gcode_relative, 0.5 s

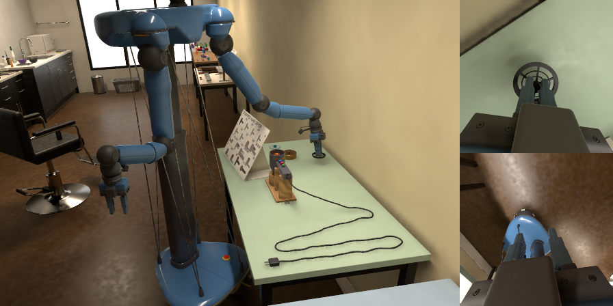R 133 -519 189, 0 0 -100, -82 -58 0, 40. L 438 599 68, 17 1 -98, 8 -100 0, 12. Base. Camera 1163 -1146 886, -57 72 -40, 80 60 -5

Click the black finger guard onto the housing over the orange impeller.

T2 G91 G1 X26.7 Y-51.2 Z115.2 A0.2 B-2.1 C0.2 S0.0
